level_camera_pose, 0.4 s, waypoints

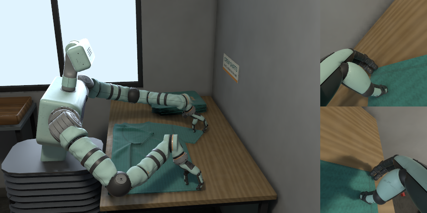R 134 840 1164, 0 100 0, 87 0 -49, 38, tips 13 14 104, 17 65 105, 4 65 106. L 216 840 1671, 0 100 0, -100 0 -10, 38, tips 12 -14 105, 18 -65 106, 3 -65 105. Base. Camera 856, 0 38 92, 100 0 0
R533710541500600500587500451038t500500500i500500500m500500500 L554710668500600500400500490038t500500500i500500500m500500500 B500500500

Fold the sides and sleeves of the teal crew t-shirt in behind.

R533711541500600500587500451038 L553711668500600501400500490038t501500499
